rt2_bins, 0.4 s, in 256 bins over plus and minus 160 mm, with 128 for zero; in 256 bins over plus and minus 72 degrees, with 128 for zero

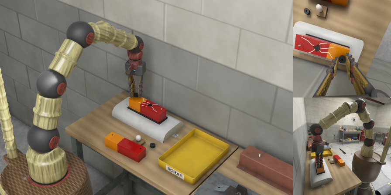R 648 126 134, 0 -1 -100, -44 90 -1, 24. Camera -635 -1319 1460, 56 60 -57, 73 -68 0

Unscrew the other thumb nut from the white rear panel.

0 124 125 128 129 129 214 255
